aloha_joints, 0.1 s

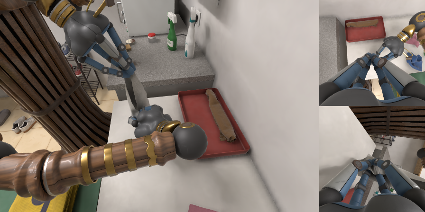R joints 36 78 -89 70 132 -111 -67, 617 -153 968, -74 41 -53, -4 76 65, 0, tips 0 -8 180, 11 0 181, -2 11 181, -13 4 184. L joints 6 113 -88 112 79 -104 -105, 598 -115 1168, 59 18 -79, 74 -50 44, 0, tips 0 7 182, 11 -2 184, 0 -11 182, -11 -1 182. Torso joints 269. Base. Camera 834 -444 1419, -26 62 -74, 94 33 -5
[0.110, 1.971, -1.529, 1.953, 1.385, -1.809, -1.825, 0.00, 0.000, 0.007, 0.182, 0.011, -0.002, 0.184, 0.000, -0.011, 0.182, -0.011, -0.001, 0.182, 0.632, 1.355, -1.549, 1.226, 2.300, -1.929, -1.177, 0.00, 0.000, -0.008, 0.180, 0.011, 0.000, 0.181, -0.002, 0.011, 0.181, -0.013, 0.004, 0.184, 0.269, 0.000, 0.000, 0.000]

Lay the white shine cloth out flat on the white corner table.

[0.110, 1.971, -1.529, 1.953, 1.385, -1.809, -1.825, 0.00, 0.000, -0.020, 0.165, -0.029, 0.000, 0.158, 0.000, 0.026, 0.156, 0.025, 0.000, 0.156, 0.630, 1.356, -1.547, 1.222, 2.300, -1.932, -1.178, 0.00, 0.000, 0.014, 0.165, -0.023, 0.000, 0.157, 0.000, -0.024, 0.156, 0.027, 0.000, 0.157, 0.269, 0.000, 0.000, 0.000]
